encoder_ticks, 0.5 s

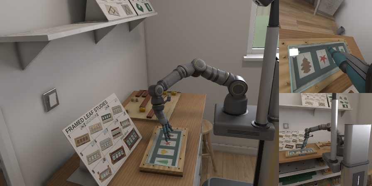R joints -6 58 55 69 -30 68 -70, 439 323 71, 19 -28 -94, -52 79 -34, 25, tips 47 88 62, 22 121 81, 4 129 85. Torso joints 558. Base. Camera 170 1364 702, 32 -88 -36, -95 -32 -7
1982,2709,2679,2829,1711,2827,1248,25,47,88,62,22,121,81,4,129,85,558,0,0,2048

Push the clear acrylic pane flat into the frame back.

1981,2702,2681,2825,1714,2837,1249,25,47,88,62,22,122,80,4,129,86,558,0,0,2048
